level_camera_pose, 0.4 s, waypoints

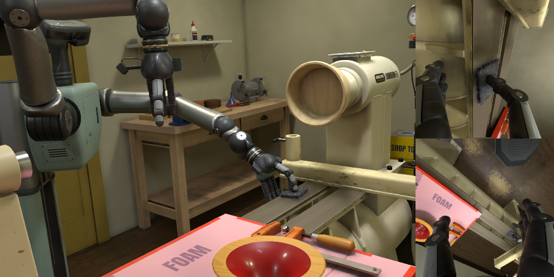R -120 128 952, 0 100 0, -4 0 100, 126, tips 0 -75 145, 23 74 147, 0 74 147, -23 74 147. L 227 420 1163, 60 58 -55, 42 -82 -40, 72, tips 0 11 145, 23 -79 145, 0 -79 145, -23 -79 145. Camera 1329, -1 20 98, 100 7 0
R470532488500600500496500600126t500500500i500500500m500500500r500500500 L557605541560558445542418460072t500500500i500500500m500500500r500500500

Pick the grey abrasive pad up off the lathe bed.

L551605546560558445543419460070t500497499
